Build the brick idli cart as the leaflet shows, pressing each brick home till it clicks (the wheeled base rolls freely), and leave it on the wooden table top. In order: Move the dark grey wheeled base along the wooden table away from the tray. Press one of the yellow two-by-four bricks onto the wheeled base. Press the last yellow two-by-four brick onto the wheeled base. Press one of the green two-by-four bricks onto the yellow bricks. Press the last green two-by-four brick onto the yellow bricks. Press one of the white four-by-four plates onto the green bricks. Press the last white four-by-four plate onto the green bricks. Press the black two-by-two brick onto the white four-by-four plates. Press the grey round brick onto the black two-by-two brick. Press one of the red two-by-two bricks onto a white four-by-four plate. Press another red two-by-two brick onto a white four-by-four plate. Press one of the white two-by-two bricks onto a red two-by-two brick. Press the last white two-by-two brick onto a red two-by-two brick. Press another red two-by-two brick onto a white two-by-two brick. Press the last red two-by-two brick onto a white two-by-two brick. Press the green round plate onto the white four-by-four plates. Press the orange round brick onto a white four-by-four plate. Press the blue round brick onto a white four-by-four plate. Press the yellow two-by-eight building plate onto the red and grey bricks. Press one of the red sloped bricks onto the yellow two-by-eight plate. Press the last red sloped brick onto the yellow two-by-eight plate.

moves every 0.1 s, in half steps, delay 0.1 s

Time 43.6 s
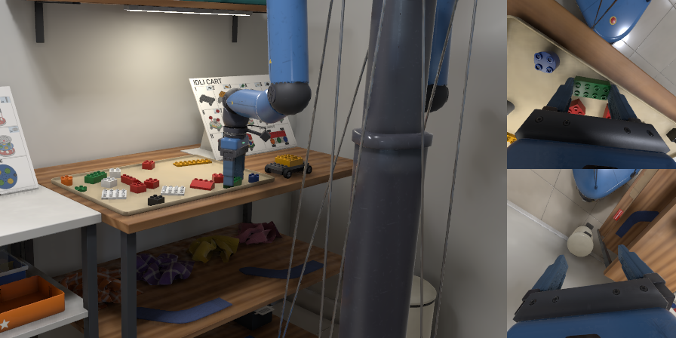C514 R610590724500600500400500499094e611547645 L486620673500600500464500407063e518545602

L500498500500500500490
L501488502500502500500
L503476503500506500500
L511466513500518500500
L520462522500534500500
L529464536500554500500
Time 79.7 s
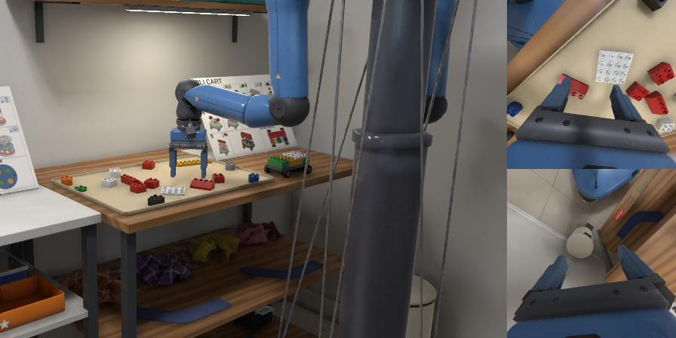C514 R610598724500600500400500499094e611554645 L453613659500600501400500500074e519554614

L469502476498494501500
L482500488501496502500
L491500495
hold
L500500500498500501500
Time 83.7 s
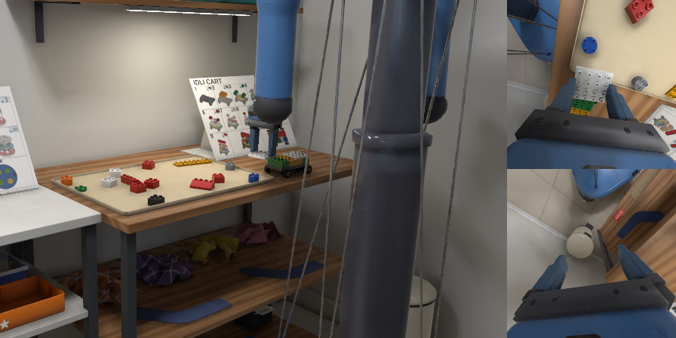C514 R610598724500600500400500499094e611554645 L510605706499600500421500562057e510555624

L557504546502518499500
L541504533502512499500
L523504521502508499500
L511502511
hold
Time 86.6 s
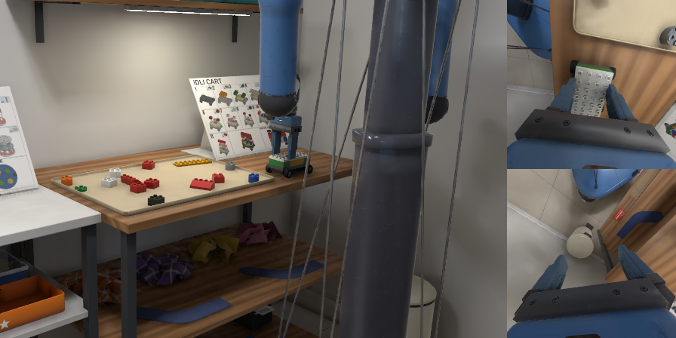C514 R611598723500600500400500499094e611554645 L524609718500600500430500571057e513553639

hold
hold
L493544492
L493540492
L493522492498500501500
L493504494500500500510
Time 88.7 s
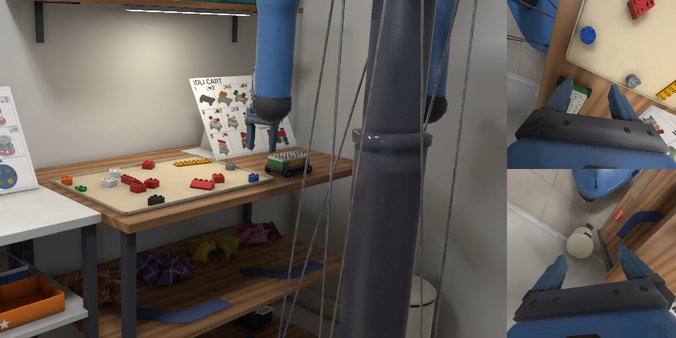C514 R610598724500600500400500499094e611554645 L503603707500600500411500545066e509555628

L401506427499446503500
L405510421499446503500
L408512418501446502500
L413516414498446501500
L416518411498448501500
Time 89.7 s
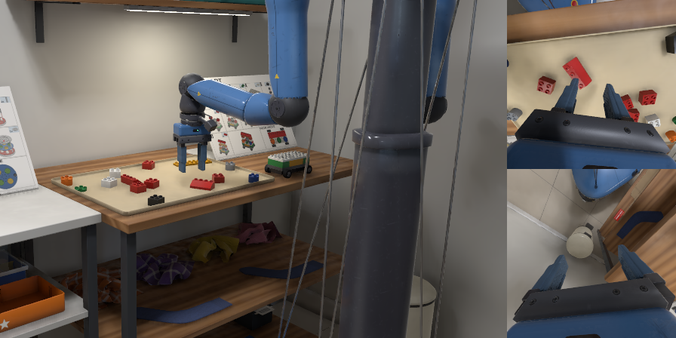C514 R610598724500600500400500499094e611554645 L455610660501600501415501447048e520554614

L464512430499466503500
L485504474498488501500
hold
L500500500498500501500
hold
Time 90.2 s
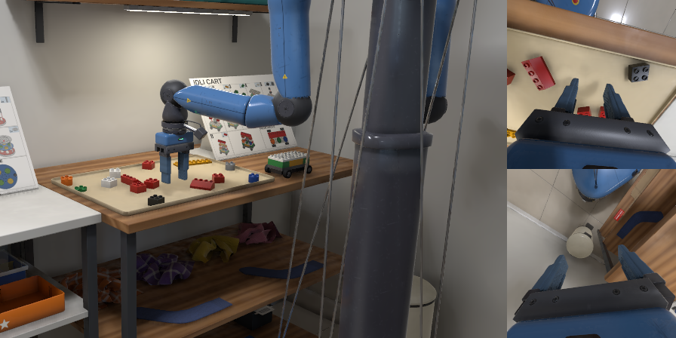C514 R610598724500600500400500499094e611554645 L447612646501600501431501427048e521554616

L497500499
L491500495500496500500
L484500487500490500500
L476500471500484500500
L471502453500478500500
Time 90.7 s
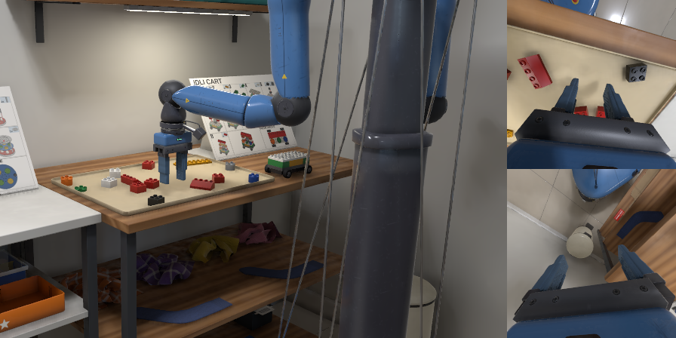C514 R610598724500600500400500498094e611554645 L445613644500600500434500425048e520554617

L472504440498472501500
L474504435499470503500
L482504438499472503500
L490504448498478501500
L497502465500486500500
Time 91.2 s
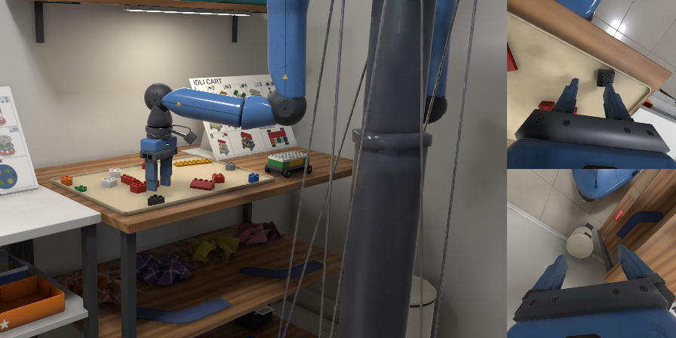C514 R610598724500600500400500498094e611554645 L439614629499600500455500411048e518555620

L501502480500490500500
L503500490
L501500497
hold
hold
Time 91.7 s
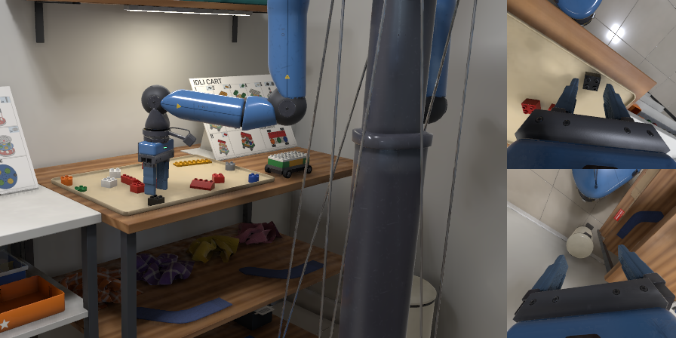C514 R610598724500600500400500499094e611554645 L438614623500600500462500407048e518555620

hold
L500508500
L502518499
L501522497
L499520498
L498514501
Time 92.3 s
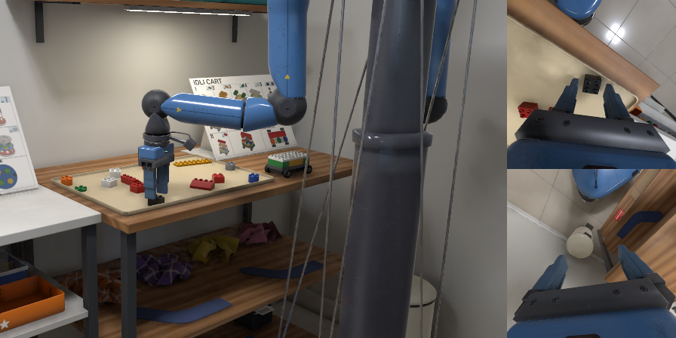C514 R610598724500600500400500499094e611554645 L438617623500600500462500408048e519555620

L500508500500500500460
L500504500500500500460
L500500500500500500460
hold
hold
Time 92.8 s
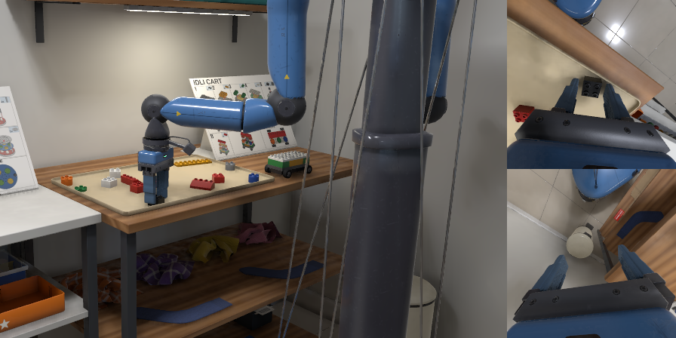C514 R610598724500600500400500499094e611554645 L438620623500600500462500408048e518555620

L500500500500500500466
L500498500
L500492504
L501484513500502500500
L499480530
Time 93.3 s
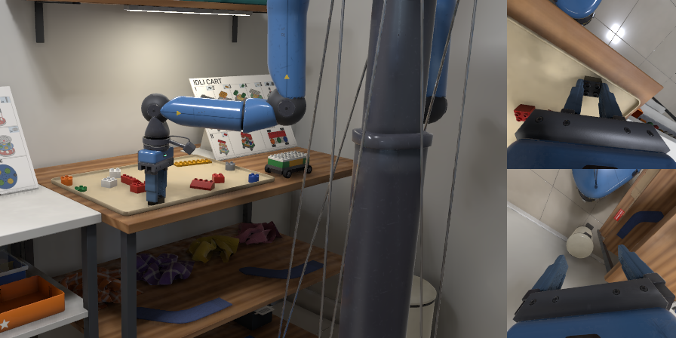C514 R610598724500600500400500499094e611554645 L438619624500600500462500408030e518555620

L498478550500504500500
L498478572500506500500
L501480590500508500500
L503484606502508499500
L507488617502508499500
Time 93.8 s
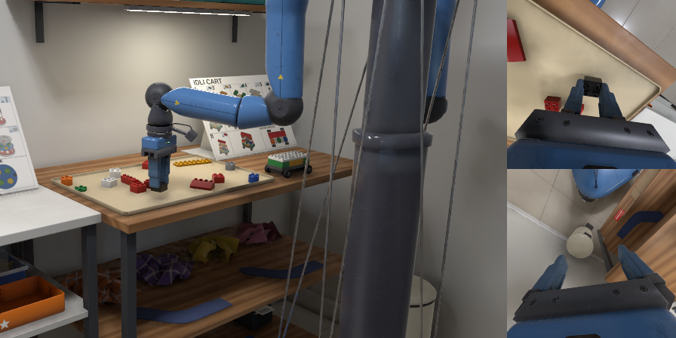C514 R610598724500600500400500499094e611554645 L438613639499600499458499409030e516555619

L514488623502508499500
L522484622502510499500
L531482619502510499500
L539482616502510499500
L551482613502510499500
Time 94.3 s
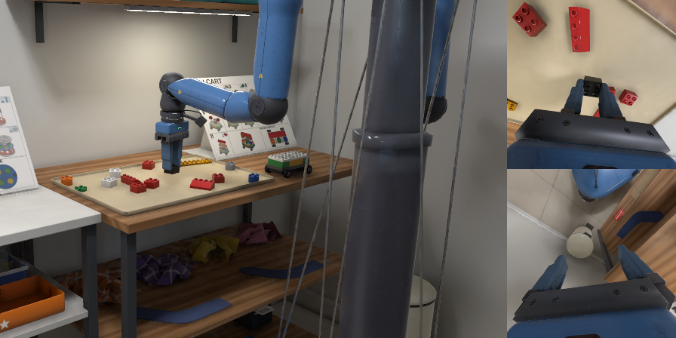C514 R610598724500600500400500498094e611554645 L443609672499600499450499413030e507555623

L559480608502508499500
L570480602502508499500
L580484593499510498500
L589486585499510498500
L596488576502510499500
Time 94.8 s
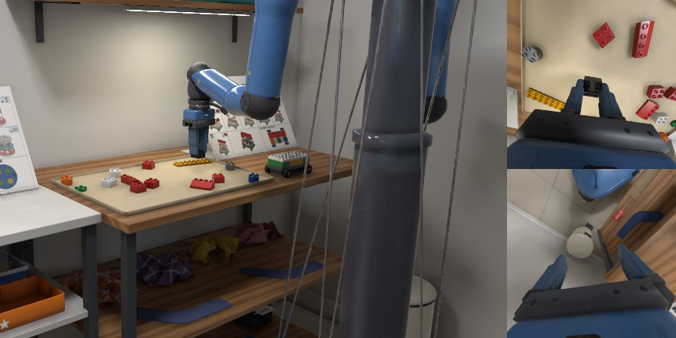C514 R610598724500600500400500499094e611554645 L461604700499600499443499418030e503554633

L603492565502510499500
L609494558502508499500
L614496550501508497500
L617498540499510498500
L618498533499510498500
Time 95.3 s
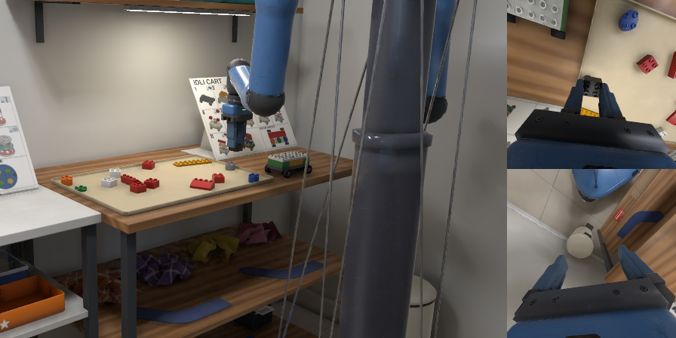C514 R610598724500600500400500499094e611554645 L489602718499600500436499423030e506553640

L618500527501510497500
L606502519502508499500
L589504513500506500500
L568506508499504498500
L548504507501504497500
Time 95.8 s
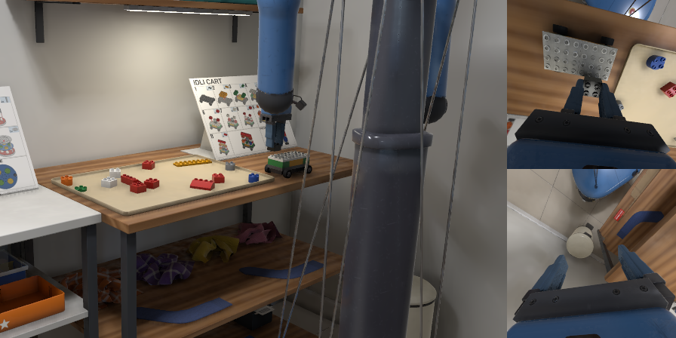C514 R610598724500600500400500498094e611554645 L519603724499600500430499429030e512552645

L527504504
L513504501
hold
hold
hold
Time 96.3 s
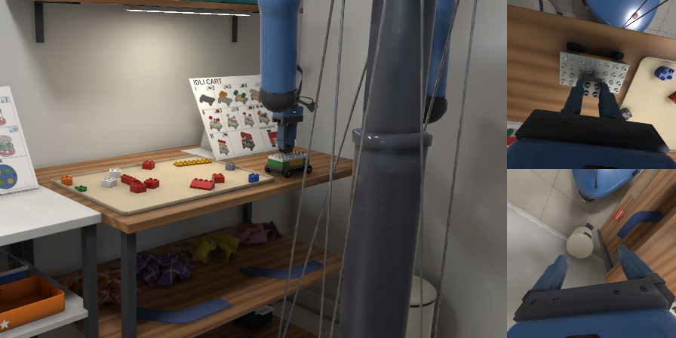C514 R610598724500600500400500499094e611554645 L526604725500600500429500430030e514551646

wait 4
L498504501
L499506503
L499506503
L501506502
L500506500
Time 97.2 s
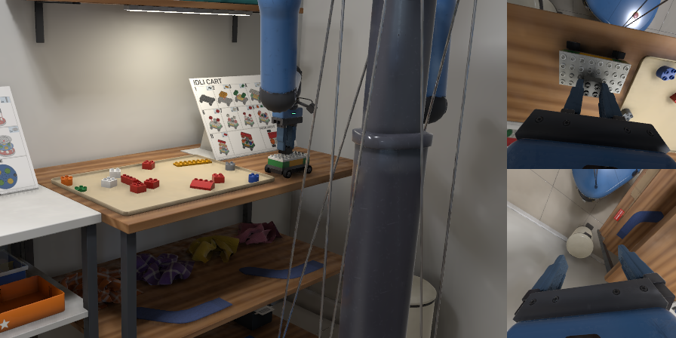C514 R610598724500600500400500499094e611554645 L526605726500600500429500430030e514551647

L500508500
L499508498
L500508496
L502510495
L502510495498502501500
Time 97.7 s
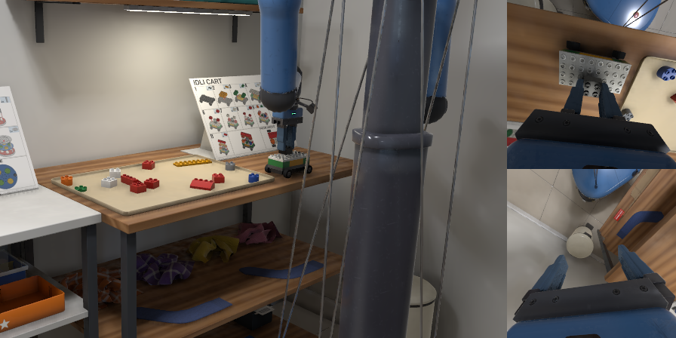C514 R610598723500600500400500498094e611554645 L526605726500600500429500430030e514551647

L502512495
L500516496
L499520496
L499526496
L499532496
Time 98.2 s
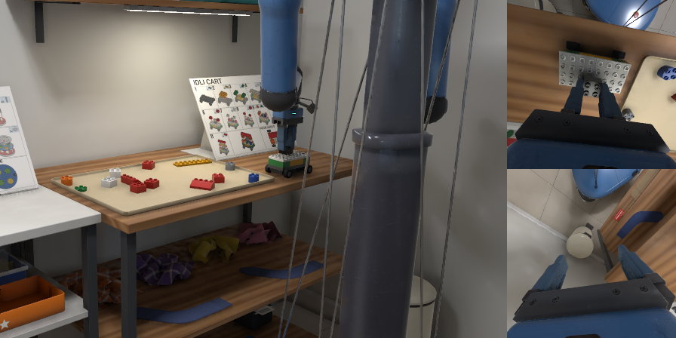C514 R610598723500600500400500499094e611554645 L526605726500600500428500431031e514551647

L498536494
L497538493
hold
hold
hold
L497518493
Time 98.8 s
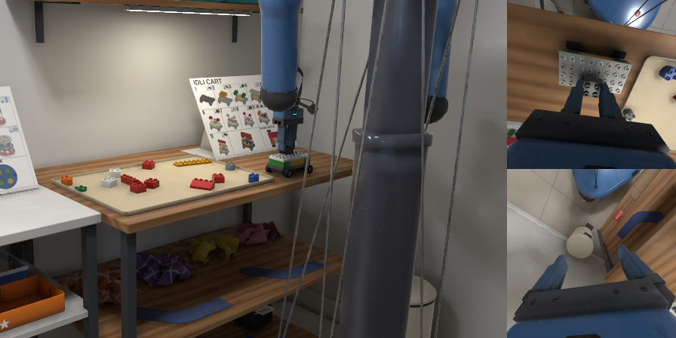C514 R610598723500600500400500499094e611554645 L526605726499600501428501431031e514551647

L495504493
L498496494
L501490497
hold
L501494497
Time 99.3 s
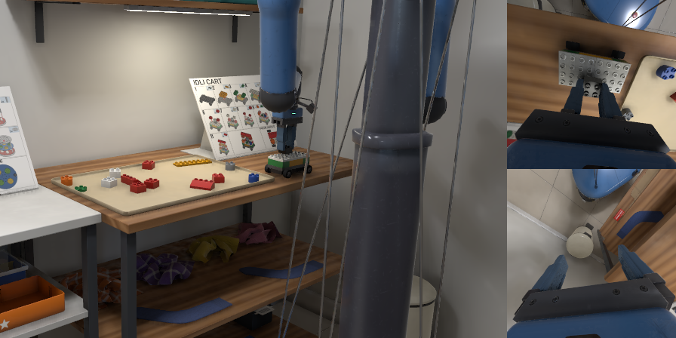C514 R610598724500600500400500498094e611554645 L526605726499600499428499431030e514551647

hold
hold
hold
hold
L500506500500498500500
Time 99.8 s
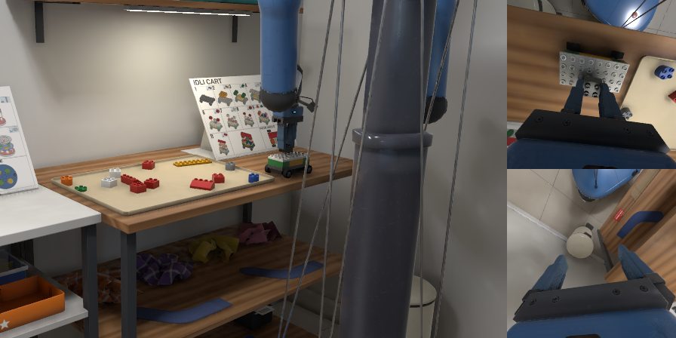C514 R610598724500600500400500499094e611554645 L526604726499600500428499431030e514551647

L500510500
L500510500
L500506500
L500504500
L501504497
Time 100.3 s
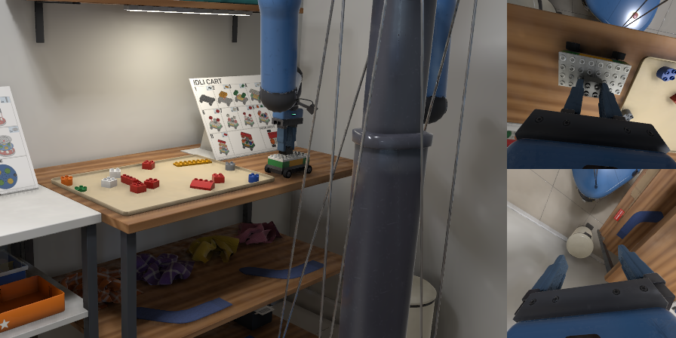C514 R610598724500600500400500499094e611554645 L526605726499600500429499430030e514551647

L503504497
L505506496
L502508495
L499510496
L499516498
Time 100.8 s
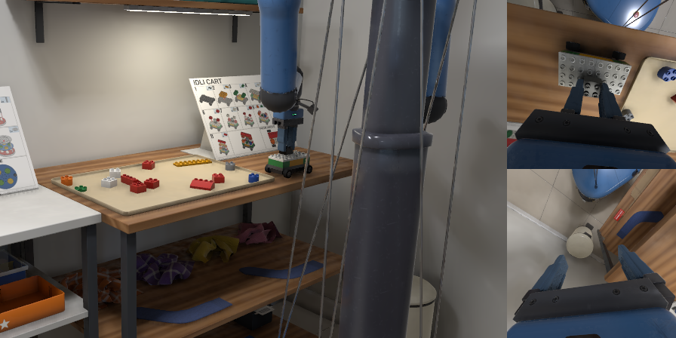C514 R610598724500600500400500498094e611554645 L526606726499600500429500430030e514551647

L499520498
L499522498
L499526496
hold
L496526495
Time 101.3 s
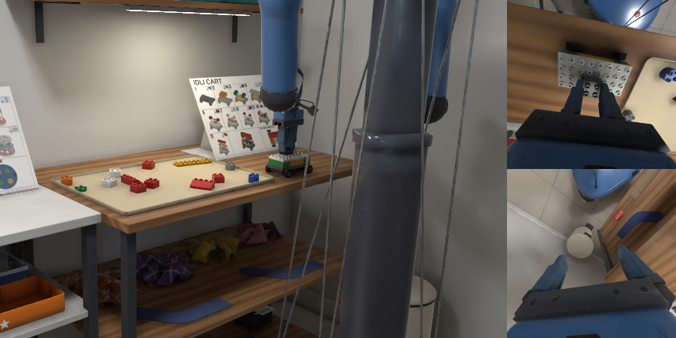C514 R610598723500600500400500499094e611554645 L527606726499600501429500430030e514551647

hold
hold
L496516495
L496506495496500500510
L497504497497500499509
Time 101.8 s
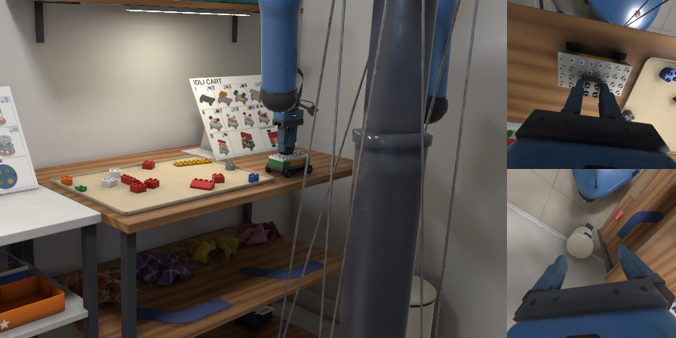C514 R610598723500600500400500499094e611554645 L526606726499600501429500430030e514551647

hold
L499504498
hold
hold
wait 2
L500496500
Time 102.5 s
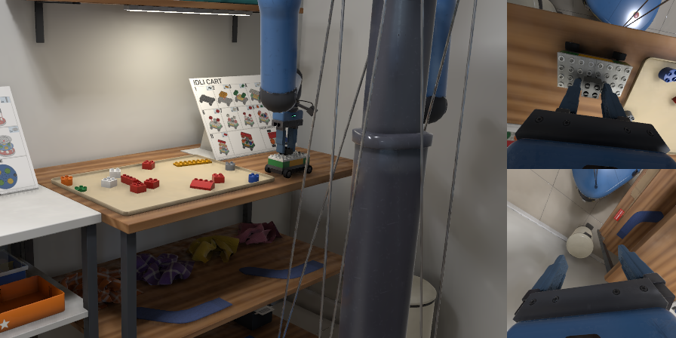C514 R610598724500600500400500498094e611554645 L526607726500600500429500430039e514551647

L500486500
L497476499
L489468498500502500500
L475466497498506501500
L453472495498510501500
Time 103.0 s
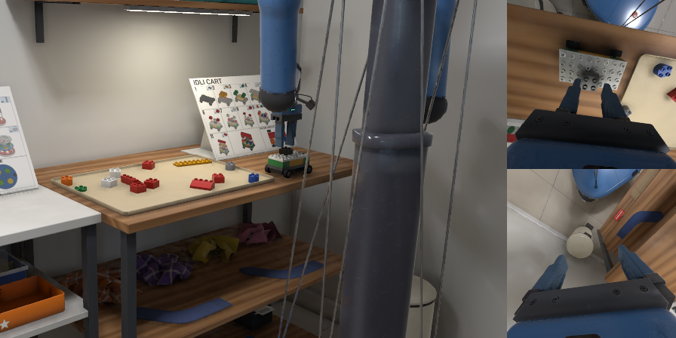C514 R610598724500600500400500499094e611554645 L524601725500600500428500431039e514551647

L431484495500516500500
L407510493500520500500
L391536491500524500509
L389552490500524500500
L396556491500524500500
